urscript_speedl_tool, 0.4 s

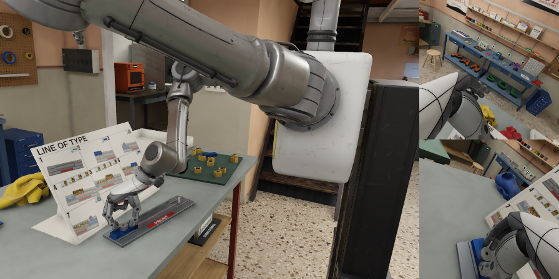R -236 499 799, 0 100 0, -98 0 -18, 30, tips 15 27 134, 25 74 136, 7 74 135, -11 43 71. L -270 -46 822, -18 57 80, 95 -11 29, 104, tips 9 10 133, 25 -112 135, 6 -113 135, -11 -113 131. Base. Camera 542, 1 27 96, 100 -4 0

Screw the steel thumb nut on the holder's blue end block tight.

speedl(in_tool([0.000, 0.000, 0.000, 0.00, 0.00, 0.00]), a=5) # right
rq_move(204) # right
set_thumb([0.002, 0.016, -0.001]) # right
set_index([0.000, -0.014, 0.000]) # right
set_middle([0.000, -0.014, 0.000]) # right
set_ring([0.000, 0.000, 0.000]) # right
speedl(in_tool([0.000, 0.000, 0.000, 0.00, 0.00, 0.00]), a=5) # left
rq_move(0) # left
set_thumb([0.000, 0.000, 0.000]) # left
set_index([0.000, 0.000, 0.000]) # left
set_middle([0.000, 0.000, 0.000]) # left
set_ring([0.000, 0.000, 0.000]) # left
set_base([0.000, 0.000, 0.000])
